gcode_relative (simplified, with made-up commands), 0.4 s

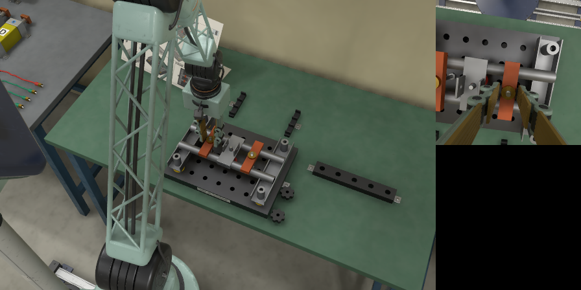R 558 -98 126, -1 0 -100, 32 95 0, 39. Base. Camera -335 -282 1368, 57 10 -82, 12 -99 -4

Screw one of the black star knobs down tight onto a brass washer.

G91 G1 X-26.1 Y-29.7 Z41.9 A-0.1 B-0.1 C9.2 S68.6
